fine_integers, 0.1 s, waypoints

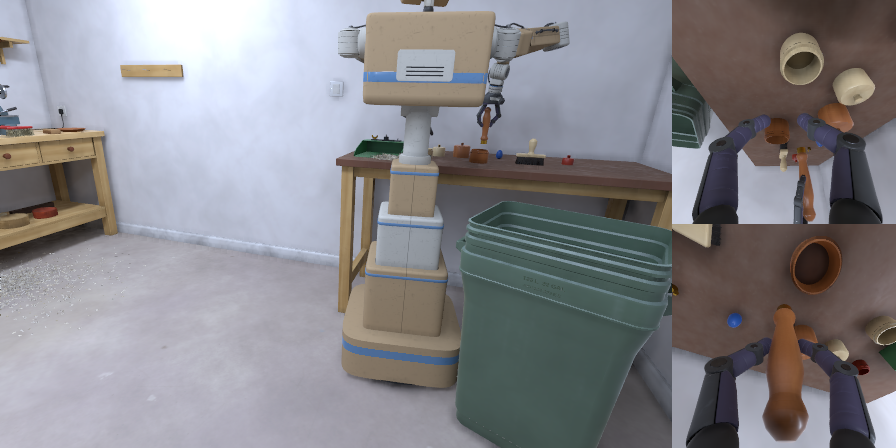R 391 -340 1032, 22 5 -97, -27 96 -1, 25, tips 0 -20 145, 0 21 146. L 357 -83 990, -2 -49 -87, 100 -5 0, 31, tips 0 24 146, 0 -24 147. Base. Camera -1507 70 1116, 94 15 -32, 17 -99 2
39120,-33958,103178,-3968,28877,359,2462,0,-2005,14486,0,2118,14587,35750,-8304,99009,19872,18818,-5231,3103,0,2390,14594,0,-2372,14717,0,0,0

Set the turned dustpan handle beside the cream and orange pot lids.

39875,-28156,103143,-5347,28680,676,1035,0,611,13194,0,-1764,12460,35722,-8268,99005,19792,18798,-5269,3083,0,2367,14587,0,-2337,14708,5,-4,-5
